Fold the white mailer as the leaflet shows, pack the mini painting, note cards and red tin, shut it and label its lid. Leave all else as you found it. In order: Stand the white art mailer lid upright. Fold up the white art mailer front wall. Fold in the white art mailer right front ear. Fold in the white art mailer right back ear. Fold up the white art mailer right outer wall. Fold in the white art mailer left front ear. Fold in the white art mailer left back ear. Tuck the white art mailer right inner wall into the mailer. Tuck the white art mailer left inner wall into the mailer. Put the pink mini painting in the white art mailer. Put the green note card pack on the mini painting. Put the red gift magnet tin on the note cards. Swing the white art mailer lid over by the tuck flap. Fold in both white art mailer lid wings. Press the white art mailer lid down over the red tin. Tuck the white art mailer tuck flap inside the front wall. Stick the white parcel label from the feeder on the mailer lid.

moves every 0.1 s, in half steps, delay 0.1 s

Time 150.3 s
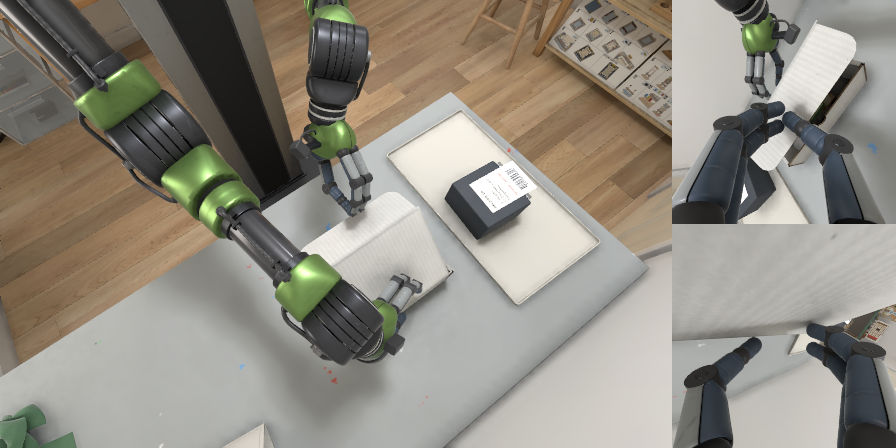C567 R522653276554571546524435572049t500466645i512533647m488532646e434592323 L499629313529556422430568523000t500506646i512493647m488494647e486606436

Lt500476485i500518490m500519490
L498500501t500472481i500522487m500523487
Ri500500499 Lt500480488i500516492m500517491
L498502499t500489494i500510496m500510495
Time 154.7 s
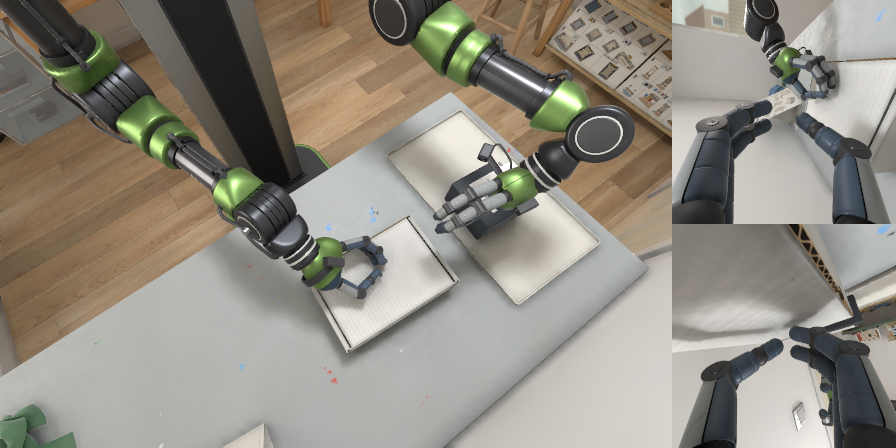C567 R510654292582557506505483598000t500496636i512510641m488510641e397607359 L538625303410518461516598510026t500522645i512479647m488479647e524592386

R498480501t500483511i500512507m500512507
R498480499t500484511i500509507m500510507
R496478499500498500500t500489507i500506504m500506504
R490476497499496502500t500496503i500501502m500501502
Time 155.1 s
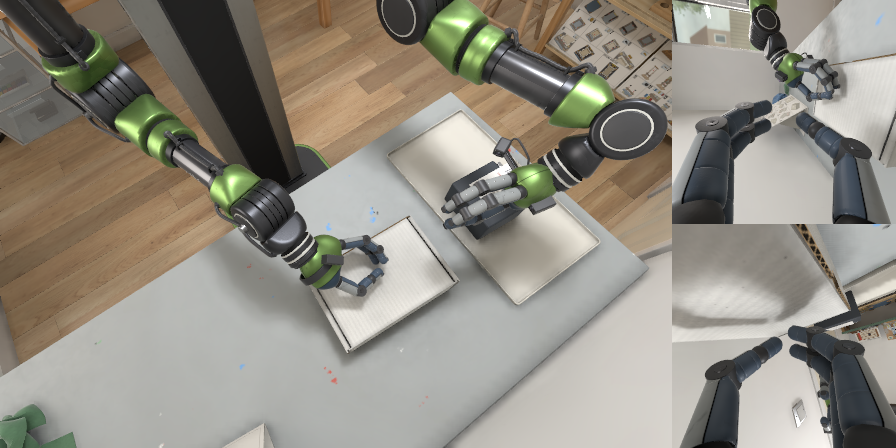C567 R510651292582556506505482598010t500487644i512514646m488514646e397607359 L539620303408519466518598507026t500522645i512479647m488479647e527589383

R478470496499494504500t500503499i500498499m500497499
R461460491500488506500t500509497i500493498m500493498
R432444484499480512500t500502500i500498500m500498500
R407428477500472516500t500501500i500498500m500498500
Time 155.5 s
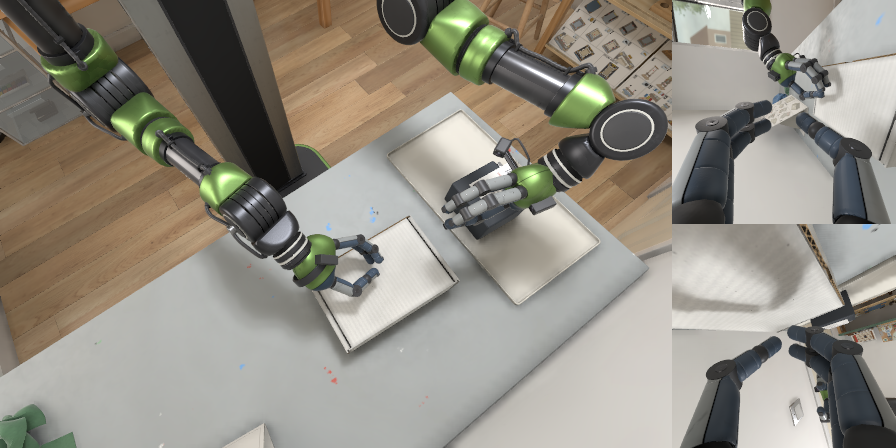C567 R507647291581558509502483598003t500491643i512511645m488511645e396607360 L539620303408519466517598507026t500522645i512479647m488479647e527589382

R388416476499466520500t500497501i500501501m500501501
R383412474498464522500t500496501i500502501m500503501
R381410474498462522500t500495502i500504501m500504501
R379410473498462522500
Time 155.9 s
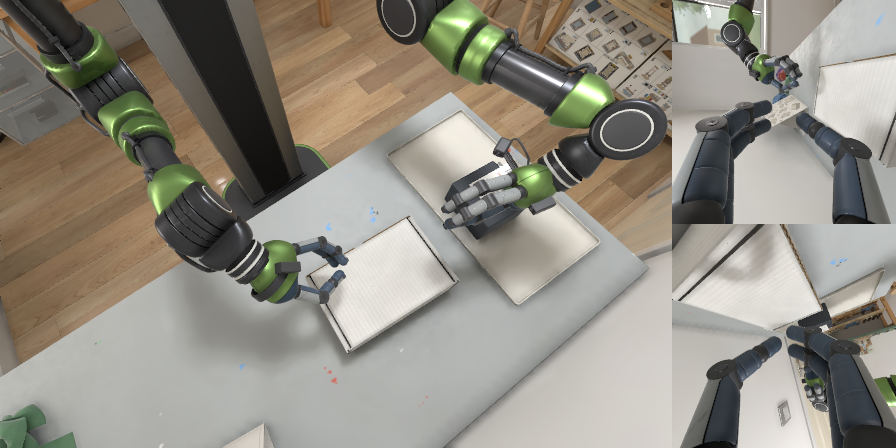C567 R490635287572567521487483598006t500488644i512511646m488512646e396607361 L539620303408519466517598507026t500522645i512479647m488479647e527589382

R379410473500462523500
R385416475498464522500i500501500
R415440483500474516500
R451464491
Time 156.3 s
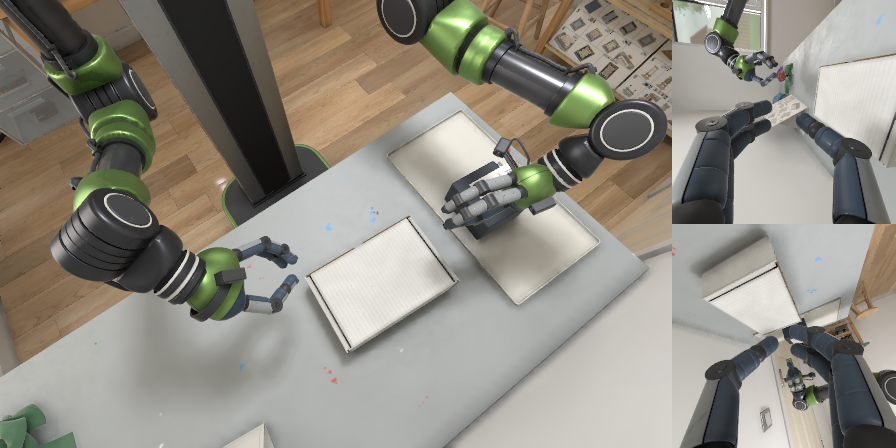C567 R472622283558574533471482594012t500485646i512514647m488514647e399607356 L539621303408519466517598507026t500522645i512479647m488479647e527589382

hold
hold
hold
hold
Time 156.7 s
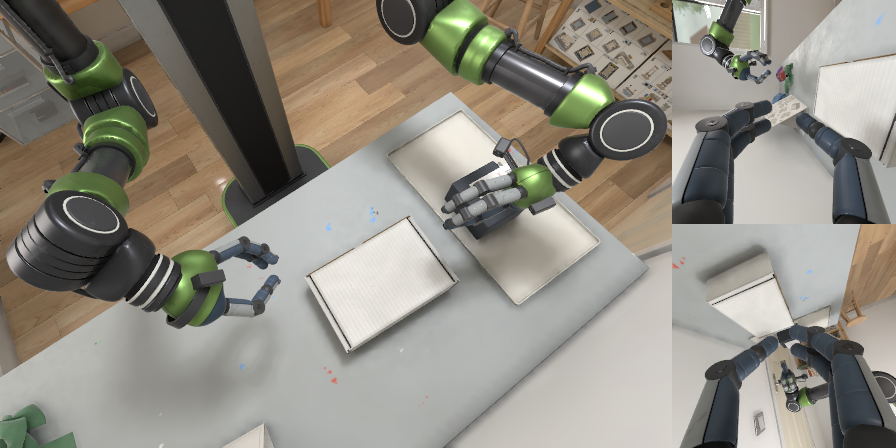C567 R468619282555576535467480592012t500485646i512514646m488514647e400607352 L539621303408519466517598507026t500522645i512479647m488479647e527589382

hold
hold
R500500500
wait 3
B500501500
B500507500
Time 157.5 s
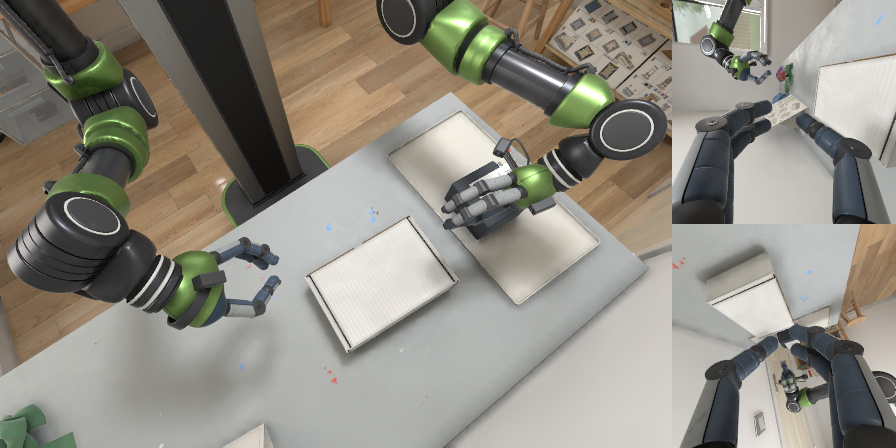C567 R468619282554576536467480592012t500485646i512514646m488514647e400607352 L539621303408519466517598507026t500522645i512479647m488479647e527589382

B500517500
B500529500
B500539500
B500549501
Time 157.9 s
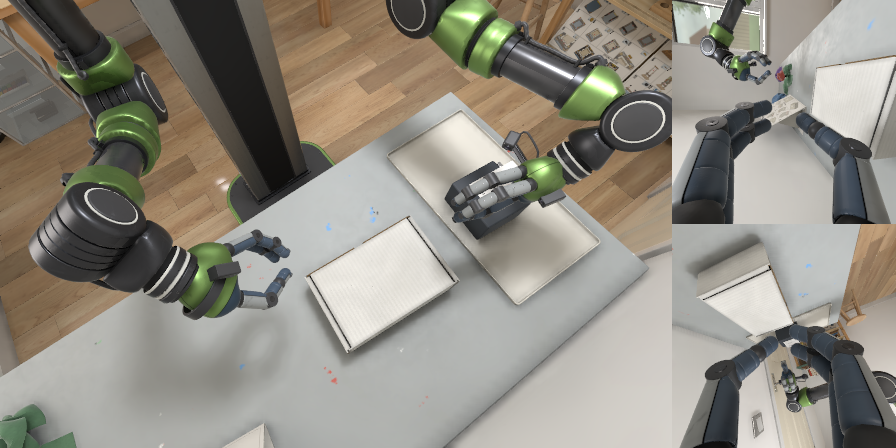C567 R474619286555576536467480592012t500485646i512514646m488514647e405607355 L544620307408519466518598507026t500522645i512479647m488479647e532589386

B500556501
B500562500
B500565500
B499566500
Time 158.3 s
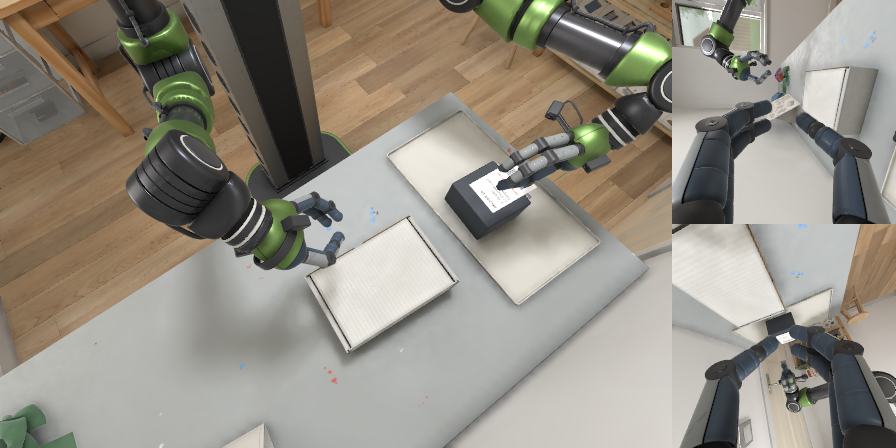C567 R495619301554576536467480592012t500485646i512514646m488514647e424607368 L565621322408519466517598507026t500522645i512479647m488479647e550589399

B499564501
B500561501
B500556501
B500549500
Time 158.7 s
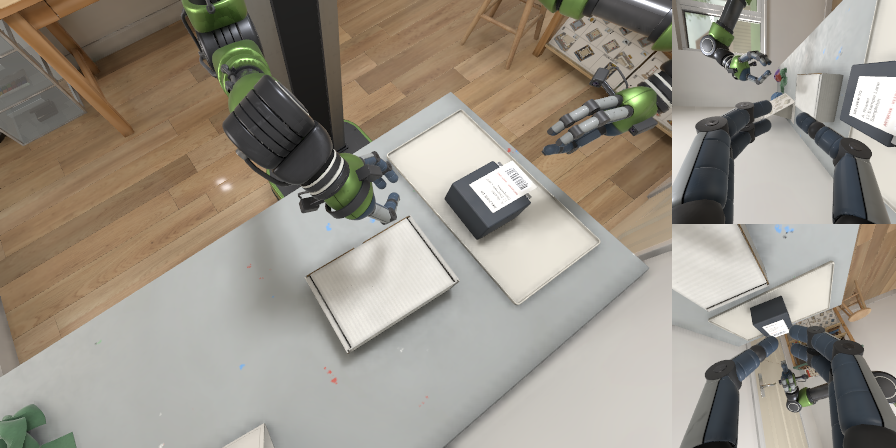C567 R516619317554576536467480592012t500485646i512514646m488514647e446607384 L587620338408518466517598506026t500522645i512479647m488479647e572589415

B500540500
B500529500
B500517500
hold
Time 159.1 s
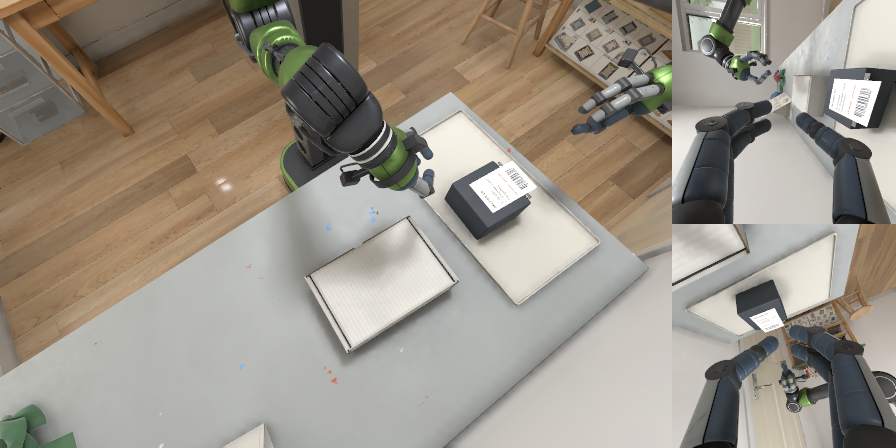C567 R529619326554576535467480592012t500485646i512514646m488514647e460607394 L600621347408518466517598506026t500522645i512479647m488479647e586589425

hold
hold
hold
hold
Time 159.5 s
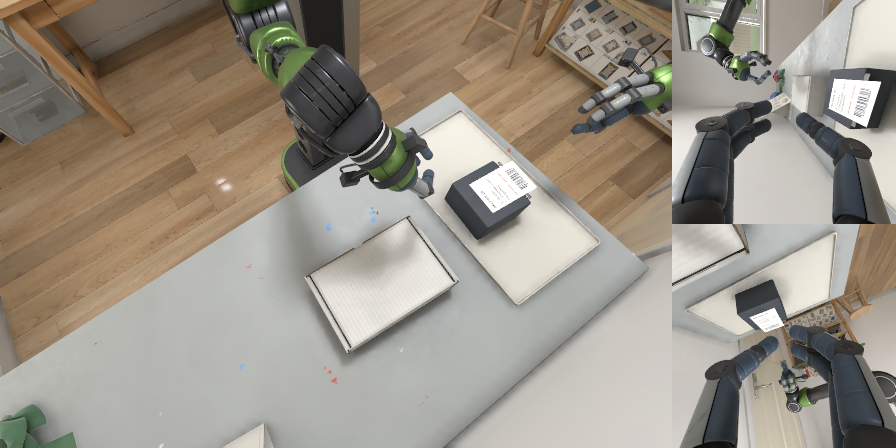C567 R529619325555576536467480592012t500485646i512514646m488514647e461607395 L599620346408519466518598507026t500522645i512479647m488479647e587589426

hold
hold
hold
hold
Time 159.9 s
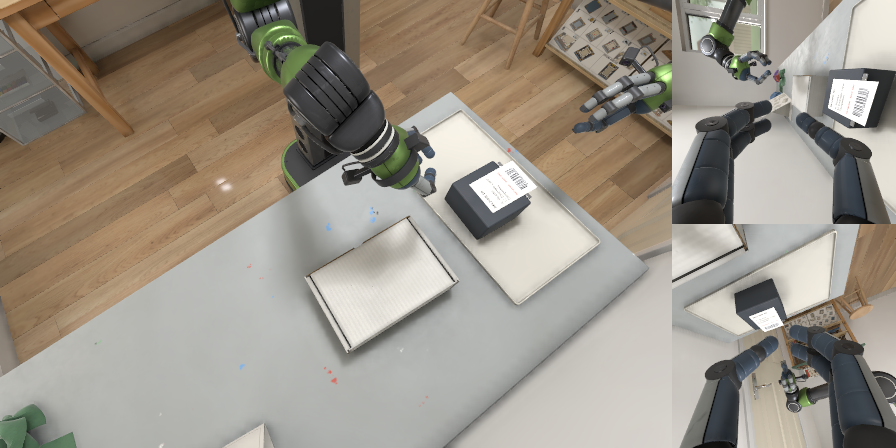C567 R529619326554576536467480592012t500485646i512514646m488514647e461607395 L600621347408519466517598507026t500522645i512479647m488479647e587589426

hold
hold
hold
hold
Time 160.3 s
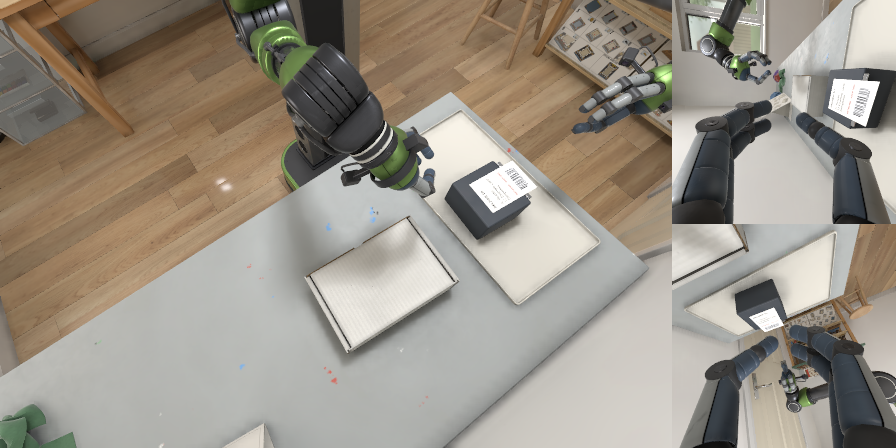C567 R529619326554576536467480592012t500485646i512514646m488514647e461607395 L600621347408519466517598507026t500522645i512479647m488479647e587589426

R499504502e501506498 L499504502e502504499
R498518501e501520498 L498518501e502518499
R498538501e501538498 L498538501e502534499
R498556501e500550500 L498556501e503548497
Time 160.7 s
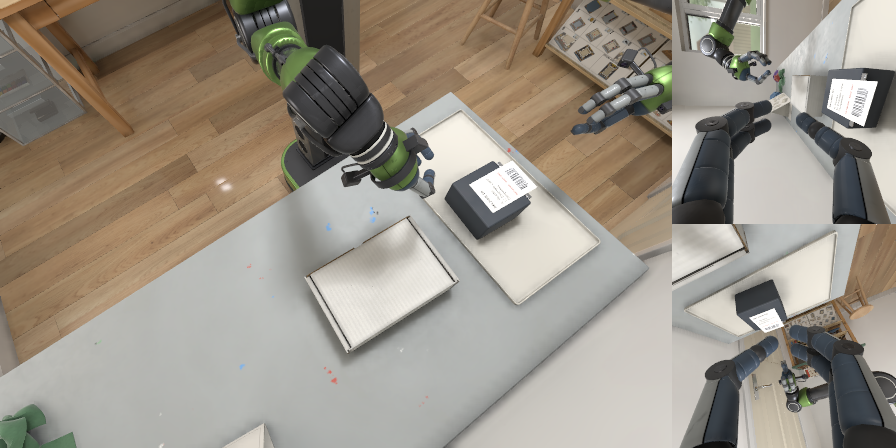C567 R529620326554576536467480592012t500485646i512514646m488514647e461608395 L600622347408519466517598507026t500522645i512479647m488479647e587589426

R499568502e499556502 L499568502e503554497
R499566502e500558500 L499564502e503556497
R499562502e500558500 L499560502e502556499
R499550502e501558496 L498550501e501556498
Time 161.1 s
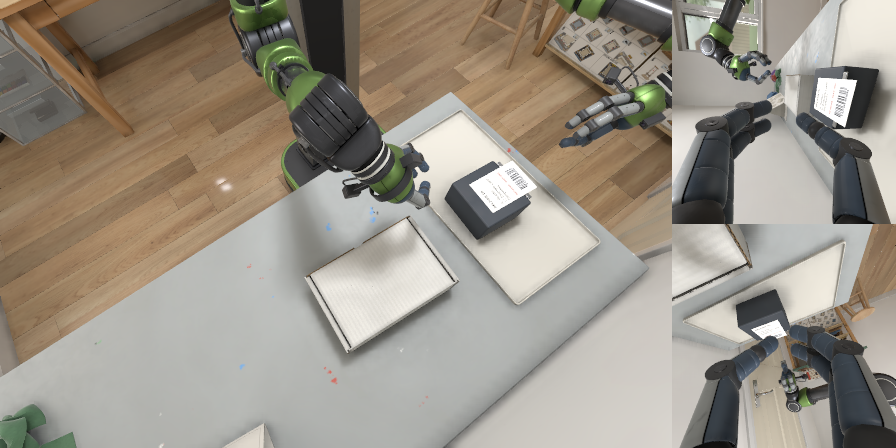C567 R529630326554576536467480592012t500485646i512514646m488514647e461616396 L600632347408519466517598507026t500522645i512479647m488479647e587597426

R498536501e504550493 L498534501e501548498
L498518501
hold
hold
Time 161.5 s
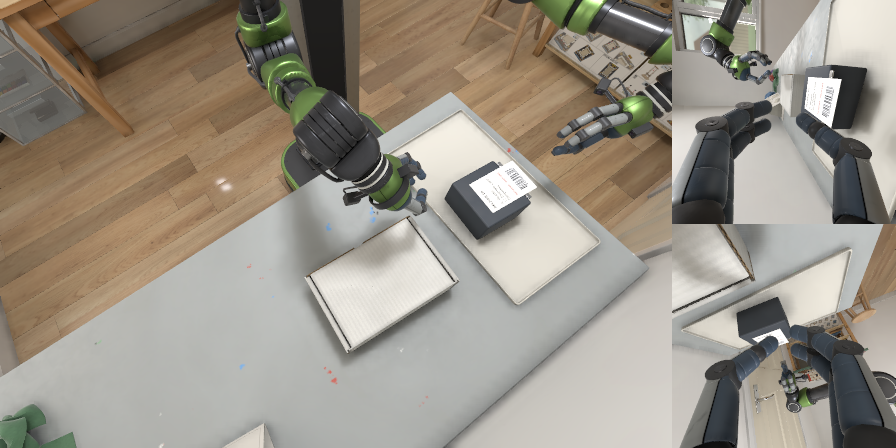C567 R529636326554576536467480592012t500485646i512514646m488514647e461624395 L600638347408519466517598507026t500522645i512479647m488479647e587605426

hold
L499506502
L499540502
L499580502
L499612502500502500500
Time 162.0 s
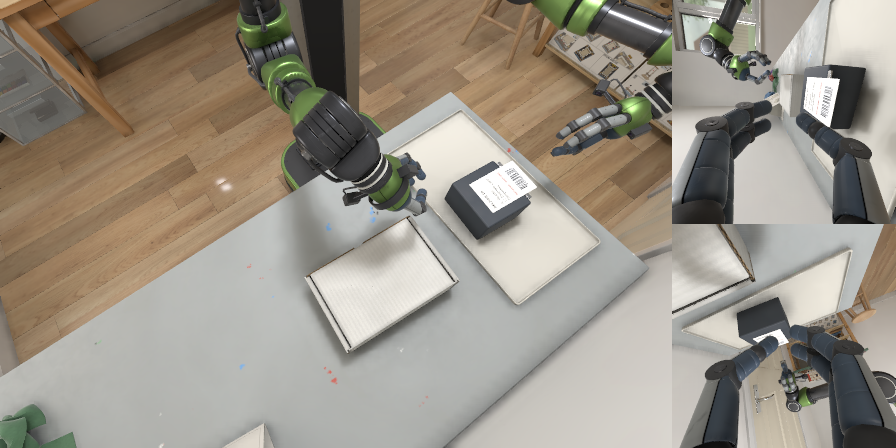C567 R529636326554576536467480592012t500485646i512514646m488514647e461624395 L600639346408519466517598507026t500522645i512479647m488479647e587606426

L499620502
R499498502 L499590502
hold
L499520504
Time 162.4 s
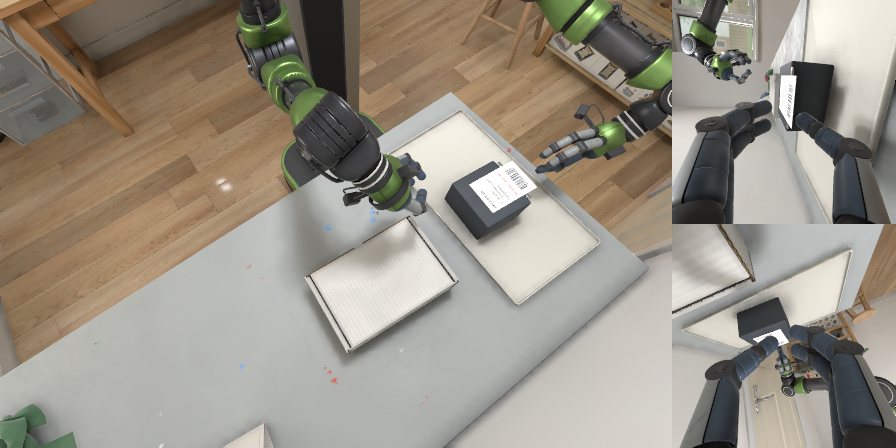C567 R529636325554576536467480592012t500485646i512514646m488514647e461624395 L600656346407518467516598506026t500522645i512479647m488479647e591602423

hold
hold
hold
L481500493498500506500i500501500
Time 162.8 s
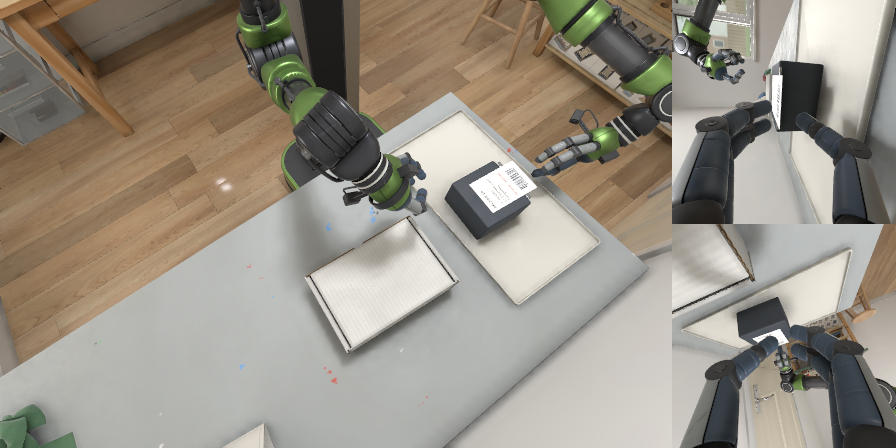C567 R529636326554576536467480592012t500485646i512514646m488514647e461624395 L600659347407518467517598506026t500522645i512479647m488479647e591602422

L463500484495500511500t500496499i500503499m500503499
L453500481494500513500t500498500i500502500m500502500
L453500481494500513500t500496499i500503499m500503499
L458500487495500511500t500499500i500502500m500502500
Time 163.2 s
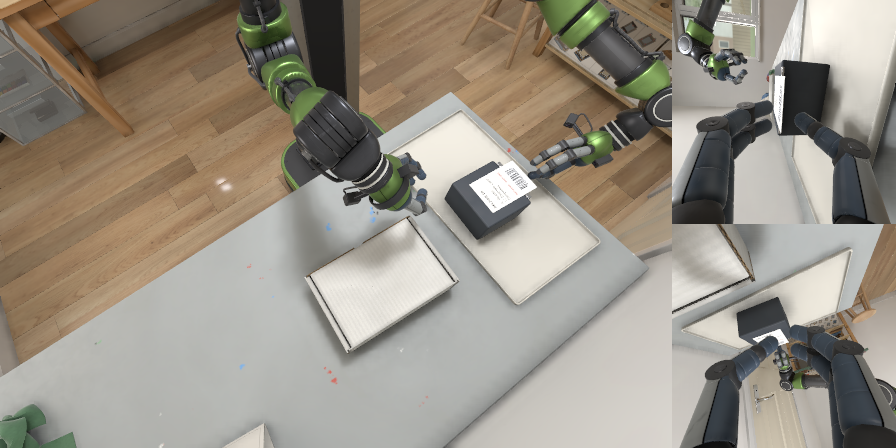C567 R529636326554576536467480592012t500485646i512514646m488514647e461624395 L596659345407514467513599505023t500520645i512480646m488480646e590601421

L463500490497500512500t500496499i500503499m500503499
L475500493t500500501i500501501m500501501
L484500498t500496499i500503499m500502499
L492498500t500502501i500499501m500498501
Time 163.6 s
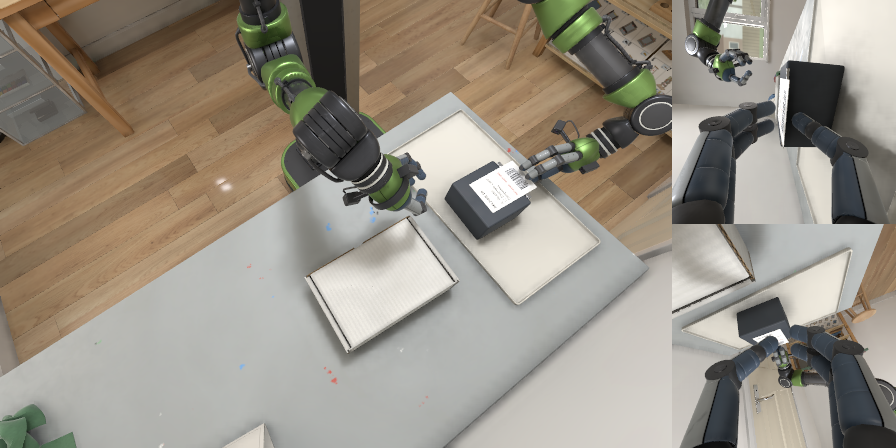C567 R529636326554576536467480592012t500485646i512514646m488514647e461624395 L590659343406508467507600503018t500517645i512483646m488483646e589601420

Lt500497500i500503500m500503500
Lt500497501i500503501m500503501
Li500504500
Lt500496500i500505500m500504500
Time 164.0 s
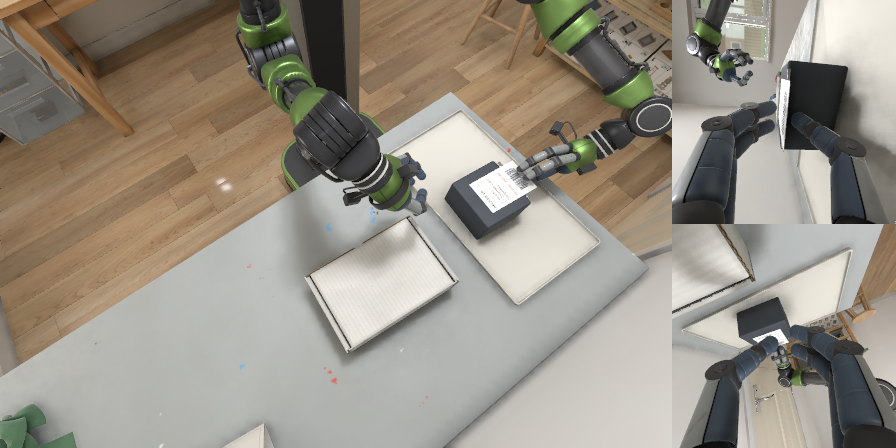C567 R529636326554576536467480592012t500485646i512514646m488514647e461624395 L590659342406507466507600503015t500516645i512484646m488484646e589602420

Lt500495500i500505500m500505500
Lt500495500i500505500m500505500
Lt500495500i500505500m500505500
Lt500495500i500505500m500505500
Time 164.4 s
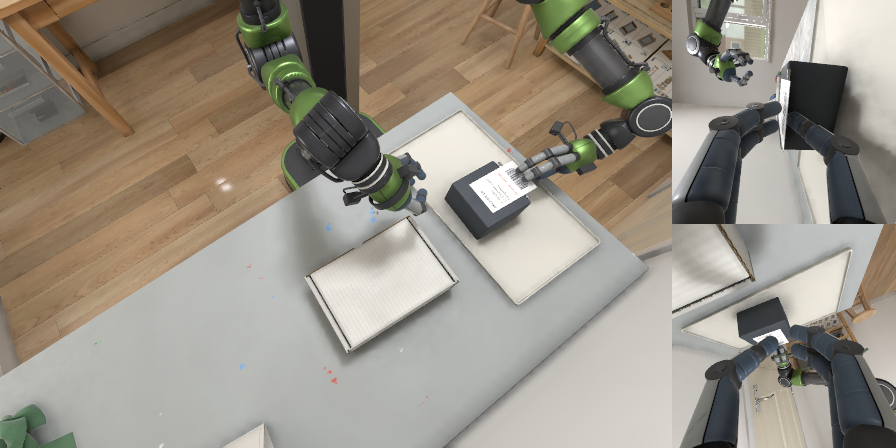C567 R529636326554576536467480592012t500485646i512514646m488514647e461624395 L589659342406507466507600503004t500511645i512489647m488489647e589602420

Lt500496500i500505500m500505500
Lt500499500i500501500m500501500
Lt500494497i500505498m500504498
Lt500489494i500508496m500508496
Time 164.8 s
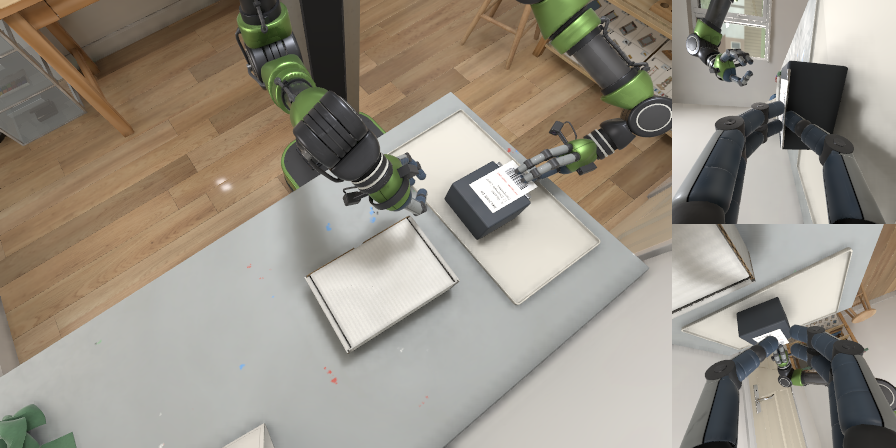C567 R529636326554576536467480592012t500485646i512514646m488514647e461624395 L590659342406507466507600503000t500508646i512493647m488492647e589602420

Lt500486492i500511494m500510495
hold
Lt500486493i500512494m500511495
Lt500487494i500512495
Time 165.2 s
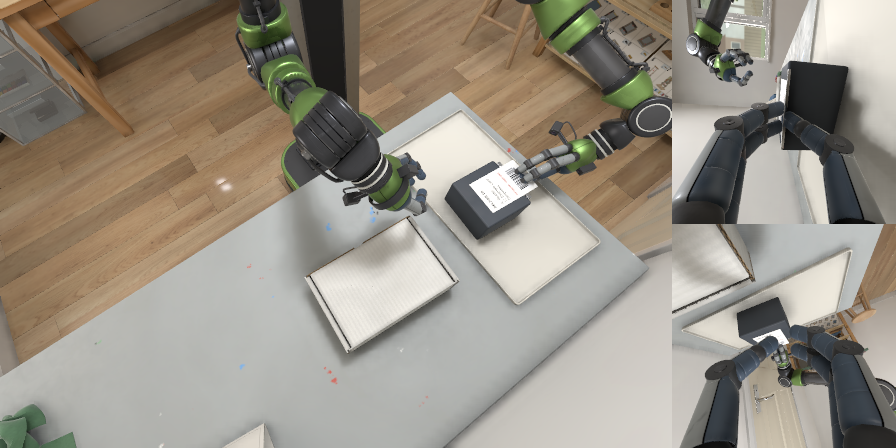C567 R529636326554576536467480592012t500485646i512514646m488514647e461624395 L589659342406507466507600503000t500506644i512493646m488493646e589602420

hold
hold
L501498502
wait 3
L507492506
L512484509
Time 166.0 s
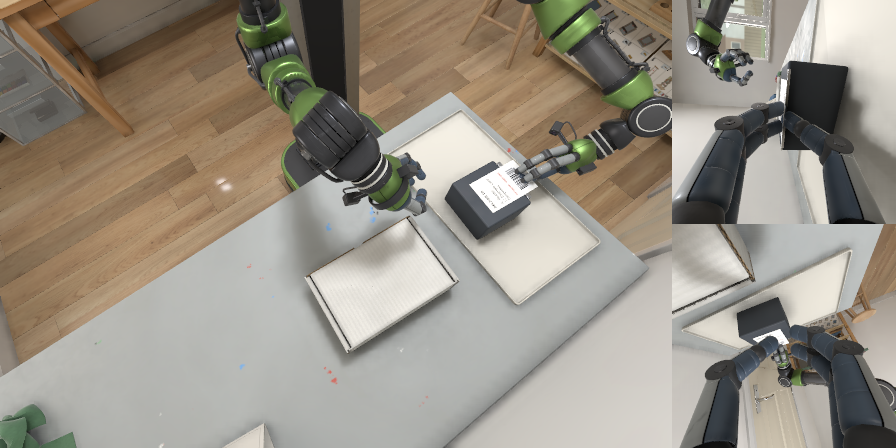C567 R529636326554576536467480592012t500485646i512514646m488514647e461624395 L589659342406507466507600503000t500506645i512493647m488493646e589601420

L515466512
L517448513
L515430512
L512414509
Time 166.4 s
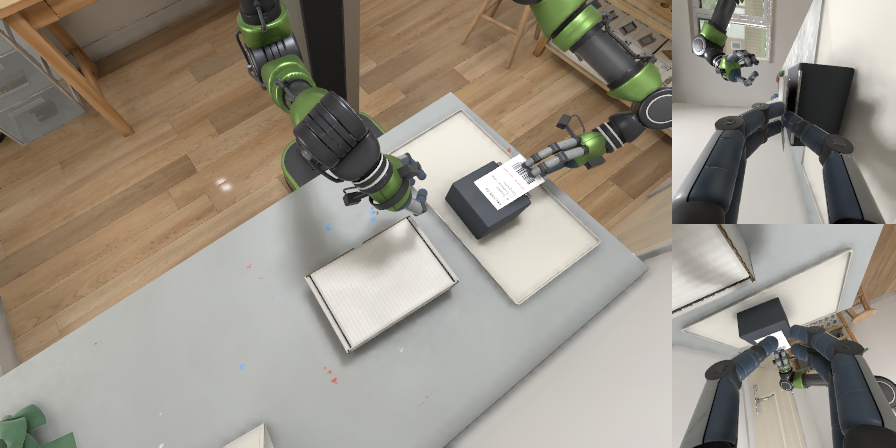C567 R529636326554576536467480592012t500485646i512514646m488514647e461624395 L592654344406507466507600503000t500506645i512494646m488493646e588603422

L506396508
L499386504
L495410503
L496444501
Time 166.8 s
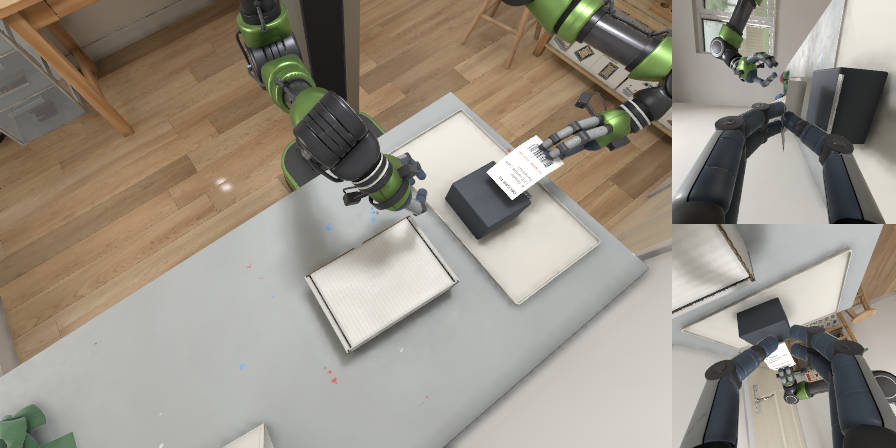C567 R529636326554576536467480592012t500485646i512514646m488514647e461624395 L593639344406508466507600503000t500506645i512494646m488493646e586606426

hold
hold
hold
hold
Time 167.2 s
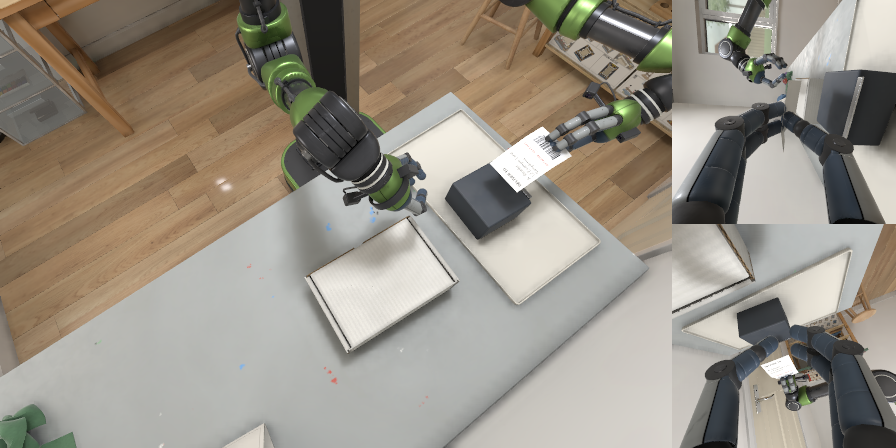C567 R529636326554576536467480592012t500485646i512514646m488514647e461624395 L593634344406507466507600503000t500506645i512494646m488493646e585607426

hold
R499490502e501490498 L497490503e502488499
R499474502e501474498 L498474501e502472499
R499452502e501456496 L499452502e502456499
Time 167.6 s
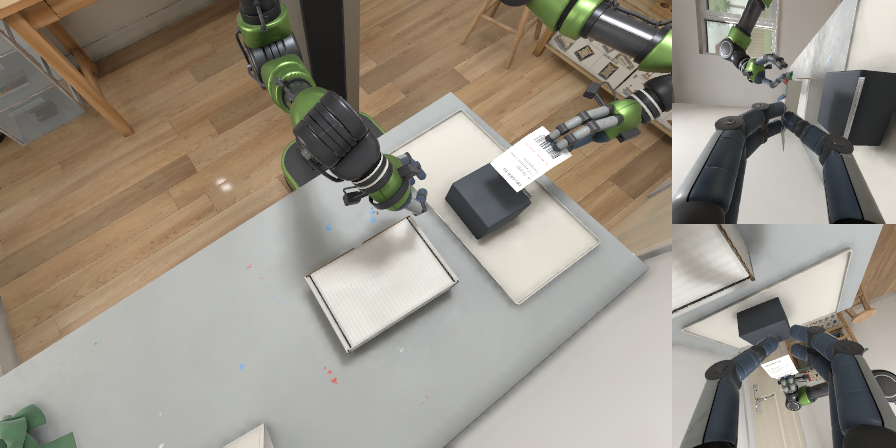C567 R529636326554576536467480592012t500485646i512514646m488514647e461624395 L593633344406507466507600503000t500506645i512494646m488493646e585607426

R498436501e502446494 L499436502e502444499
R498430501e504442493 L499428502e502440499
R498434501e502442494 L497434503e502440499
R499440502e501442496 L498440501e502440499
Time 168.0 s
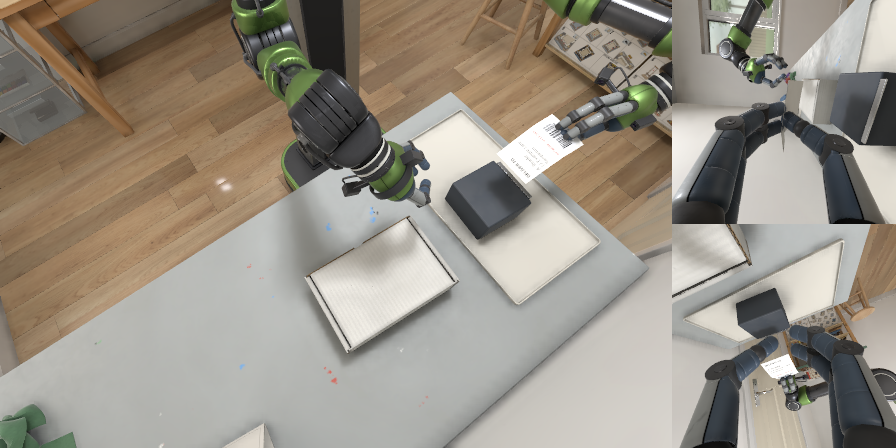C567 R529626326554576536467480592012t500485646i512514646m488514647e461617395 L593624344406507466507600503000t500506645i512494646m488493646e585600426

R499450502e500442500 L498450501e503440497
R499466502e499454502 L499466502e503450497
hold
hold
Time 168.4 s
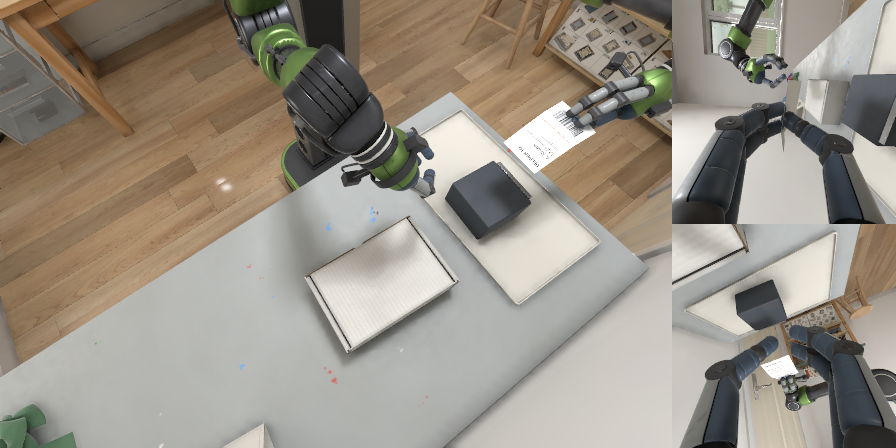C567 R529619326554576536467480592012t500485646i512514646m488514647e461608395 L593617344406507467507600503000t500506645i512494646m488493646e585591426

hold
hold
hold
B500496500
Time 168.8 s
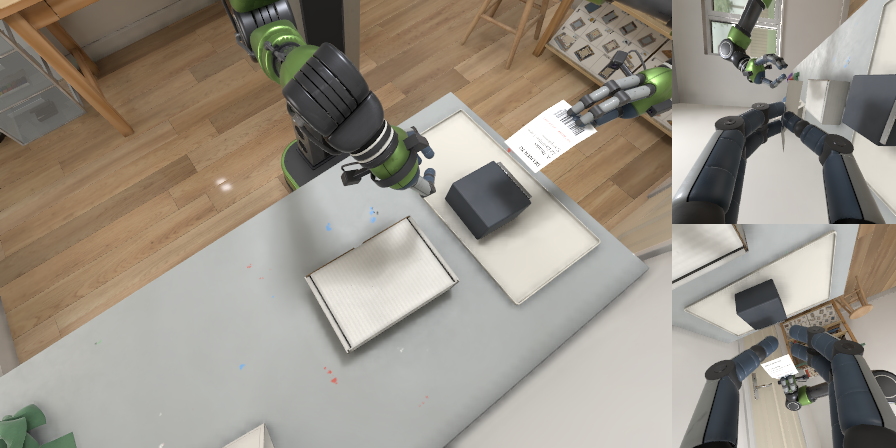C567 R529619326554576536467480592012t500485646i512514646m488514647e461607395 L593617344406507466507600503000t500506645i512494646m488493646e585589426

B500486500
B500474500
B500463500
B500453500
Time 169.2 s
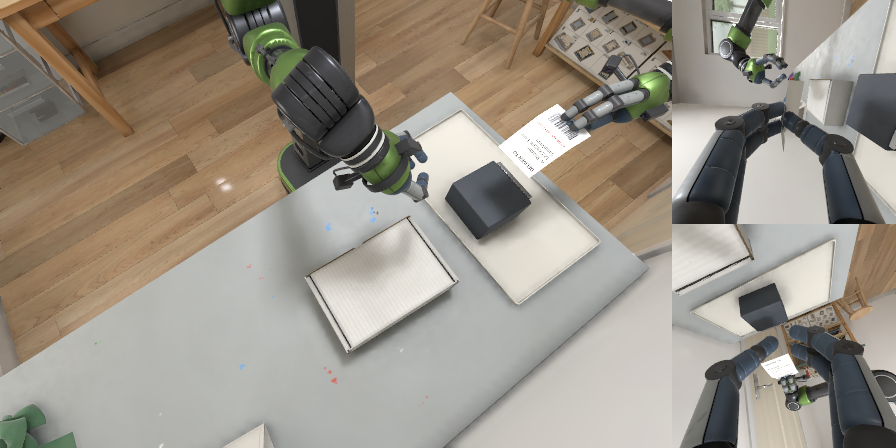C567 R524618322554576535467480592012t500485646i512514646m488514647e457607392 L588617341406507466506600502000t500506645i512494646m488493646e581589423

B500444500
B500438500
B500435500
B500434500
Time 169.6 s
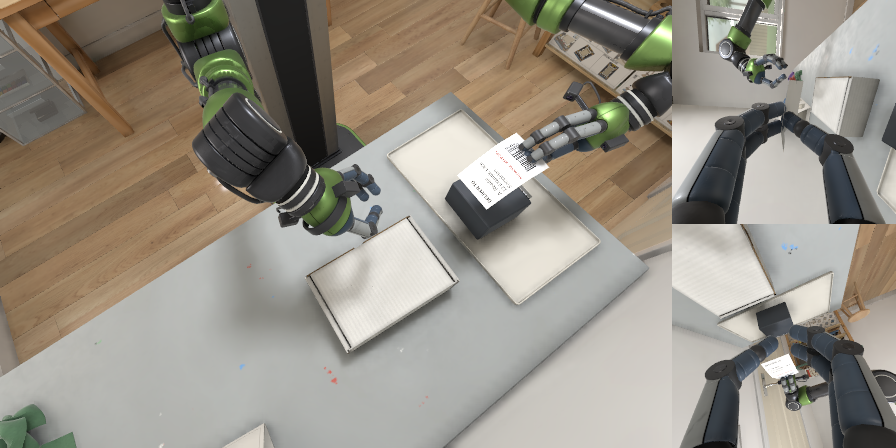C567 R504619308554576536467480592012t500485646i512514646m488514647e439607379 L568617326406507466507600503000t500506645i512494646m488493646e563589410

B500435500
B500438500
B500443500
B500450500
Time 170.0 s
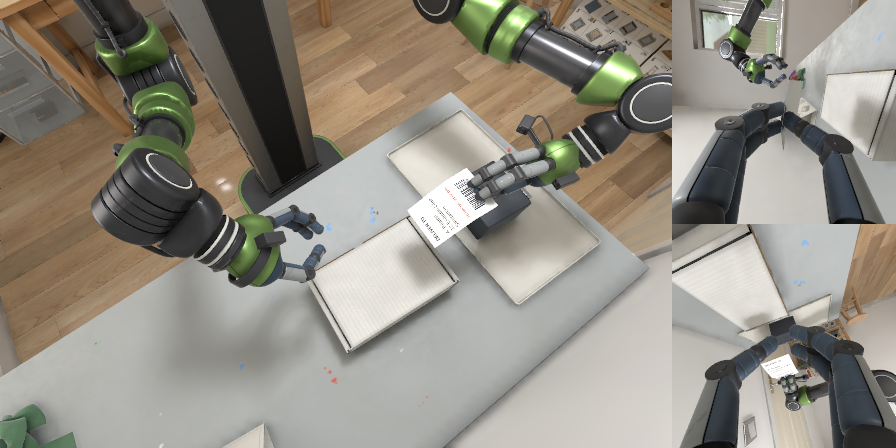C567 R482619292554576536467480592012t500485646i512514646m488514647e417607363 L546616311406507466507600503000t500506645i512494646m488493646e541589394

B500459500
B500469500
B500481500
B500492500
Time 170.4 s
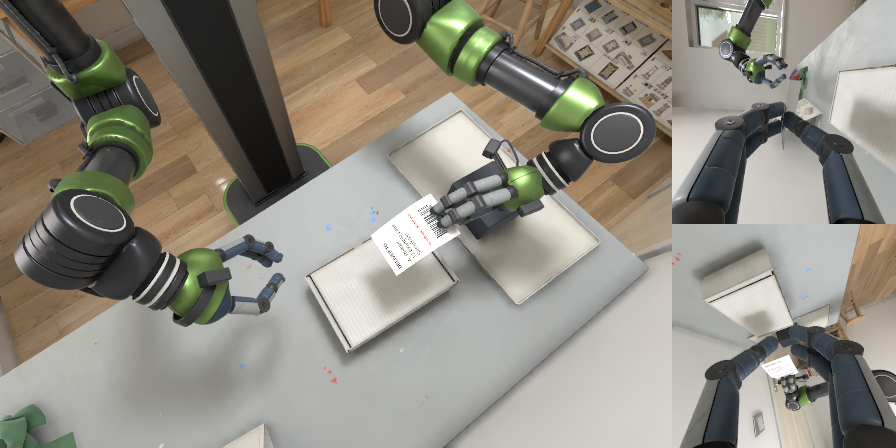C567 R469619282555576536467480592012t500485646i512514646m488514647e402607353 L533616301406507466507600503000t500506645i512494646m488493646e527589384

hold
hold
hold
hold
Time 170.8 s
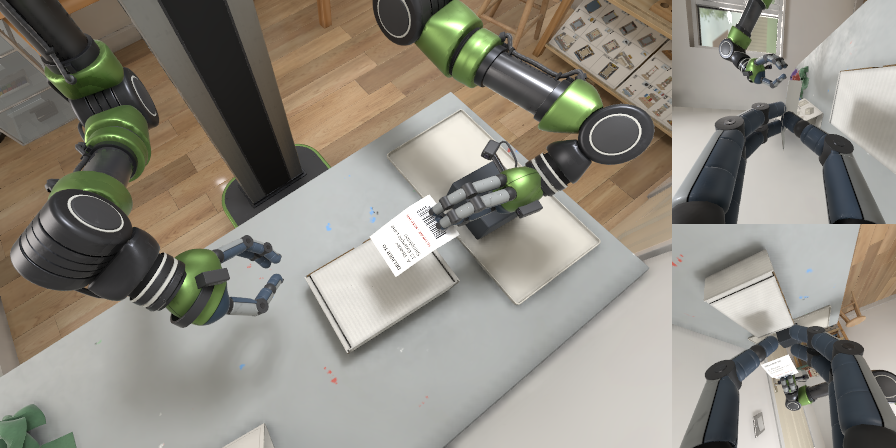C567 R469619283554576536467480592012t500485646i512514646m488514647e401607352 L533617301406507466506600503000t500506645i512494646m488493646e525589383

R499504498 L492500498501496498500
R520526487500502500500 L478512496504472495500
R546550475500504500500 L460526493505444491500
R567570466500506500500 L446536492507422489500
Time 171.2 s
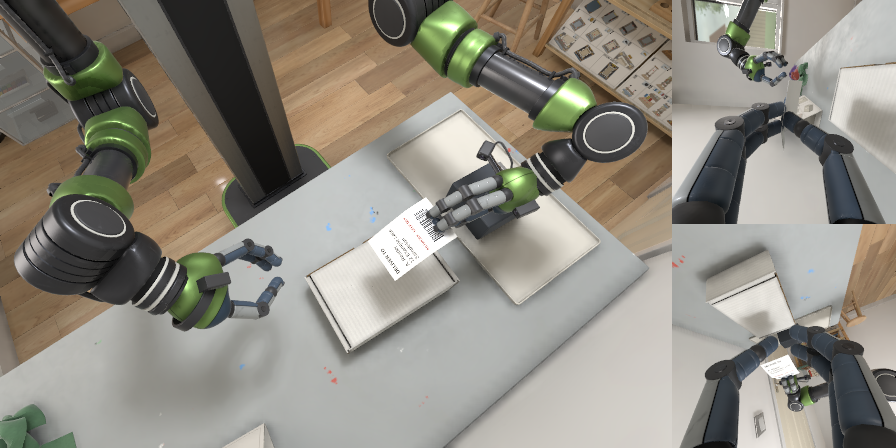C567 R470621281555576536467480592012t500485646i512514646m488514647e401607352 L531618300409509461508600504000t500506645i512494646m488493646e524590384

R576578463500508500500 L439538488505410491500
R579582459498508499500 L438538485502406494500
R580582456498508499500 L438540483501404498500
R580584456498508499500 L440542486500402500500
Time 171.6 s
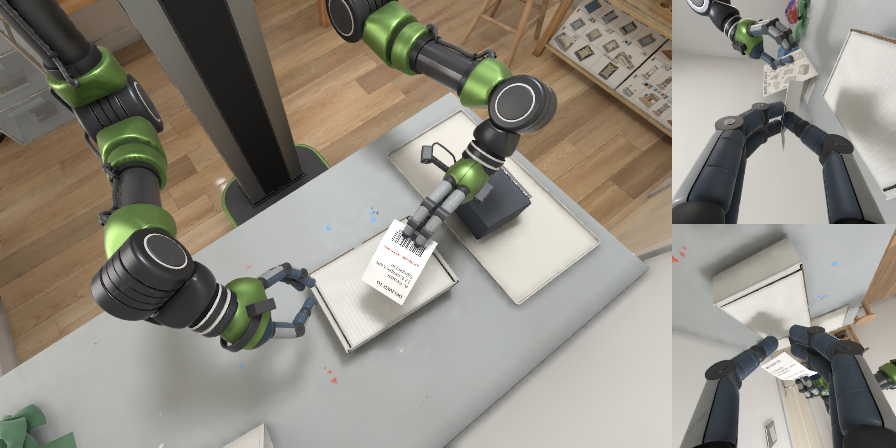C567 R482632275556576534471480593012t500485646i512514646m488514647e404606347 L523624297437515424510599512000t500506645i512494646m488493646e505603402

R577580459498508499500 L443544489502402501500
R556558470 L442546491502404501500
R533534484 L440546492500406500500
L438546491498410499500
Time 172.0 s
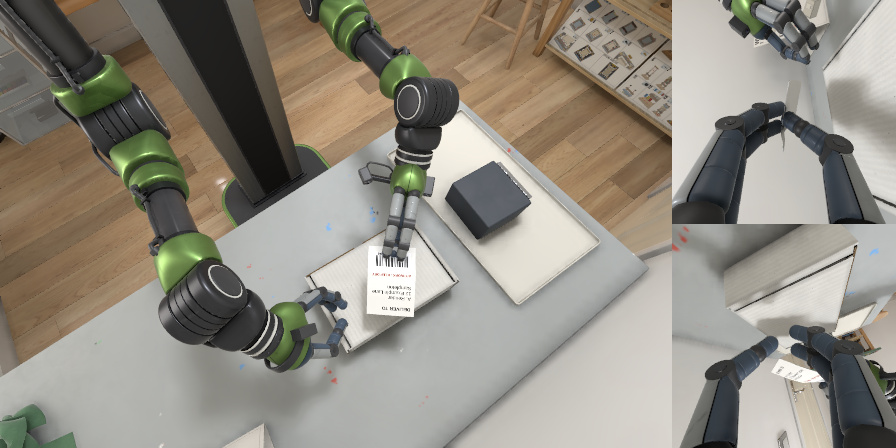C567 R493644269557576532473480594012t500485646i512514646m488514647e409604341 L515632293483518403502598517000t500506645i512494646m488493646e489607421

L436548491498416499500
L445548489500430500500
L460552487504448501500
L478544488506468502500
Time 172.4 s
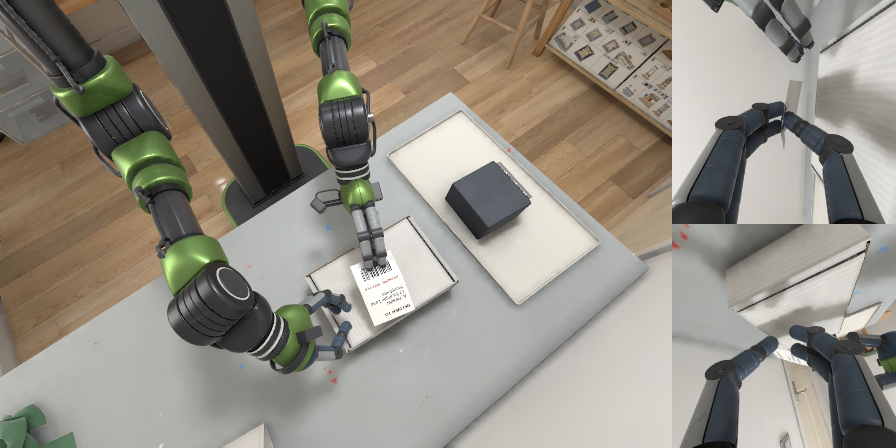C567 R494645269557576531474480595012t500485646i512514646m488514647e410604340 L507640292525518405495598518000t500506645i512494646m488493646e487607428

R499498502
L496514499504492501500
hold
hold
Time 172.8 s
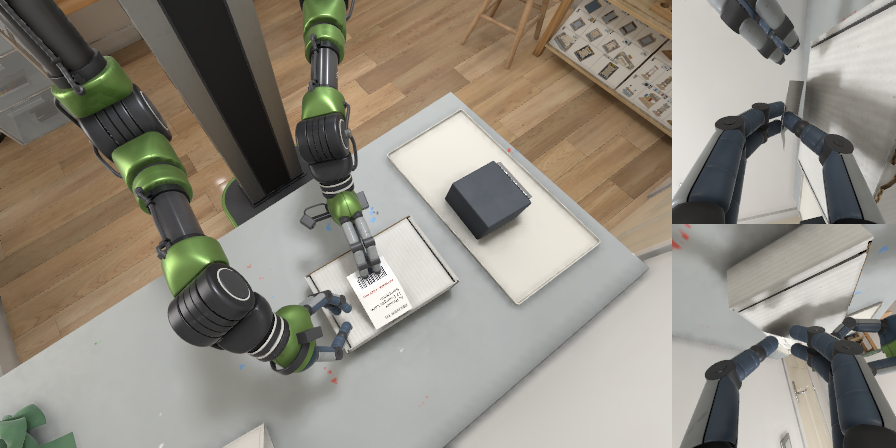C567 R494645268557576531474480595012t500485646i512514646m488514647e410604340 L506645290535521409493598519000t500506645i512494646m488493646e487607424

hold
L499500502502500501500
L499510504511500505500
L497520510525500509500
